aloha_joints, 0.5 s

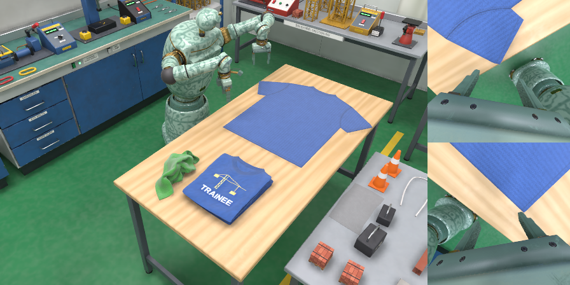R joints 132 49 -92 97 146 -121 37, 575 -252 942, 7 4 -100, 81 -58 3, 82. L joints 139 48 -95 116 148 -114 61, 497 192 939, 7 -3 -100, -70 -72 -3, 81. Torso joints 123. Base. Camera 1625 -1569 2033, -50 58 -65, 76 65 -1
[2.425, 0.832, -1.661, 2.017, 2.587, -1.986, 1.069, 0.74, 2.306, 0.854, -1.599, 1.700, 2.545, -2.110, 0.640, 0.75, 0.123, 0.000, 0.000, 0.000]

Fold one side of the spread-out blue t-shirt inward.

[2.314, 0.805, -1.607, 1.979, 2.553, -2.024, 0.798, 0.66, 2.185, 0.816, -1.517, 1.557, 2.512, -2.191, 0.238, 0.67, 0.123, 0.000, 0.000, 0.000]
